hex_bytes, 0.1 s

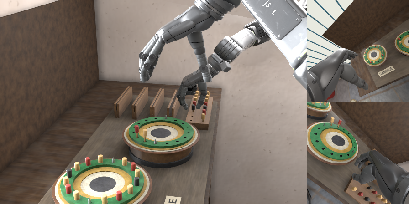R 131 499 1164, -3 100 0, -100 -3 4, 27, tips 15 26 125, 24 68 125, 6 68 125, -10 40 66, -22 39 59. L 45 226 682, 0 100 0, 98 0 -21, 96, tips 15 12 123, 21 -106 124, 4 -106 125, -13 -107 122, -28 -104 102. Base. Camera 620, 0 39 92, 100 0 0

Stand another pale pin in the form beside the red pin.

77876F866800800800B848008008008008008008008008008008008008008008008038047FE800800800000800800800800800800800800800800800800800800800800800800
